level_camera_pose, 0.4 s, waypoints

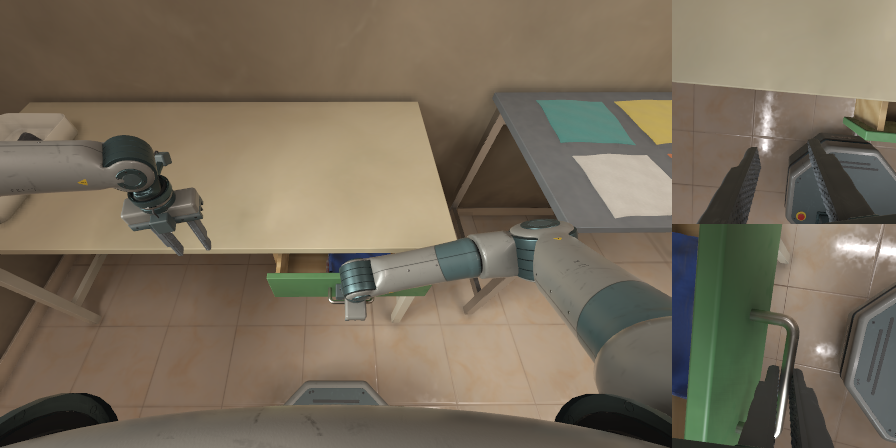R 43 801 292, -1 98 18, 1 18 -98, 12. L -331 588 347, 0 100 0, 97 0 24, 51. Base. Head 0 55. Camera 1500, 0 82 57, 100 0 0
R511700323499598518501518402012 L417647337500600500597500524051 B500500500 E500500

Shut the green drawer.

R511700334500597524500524403000 E501500
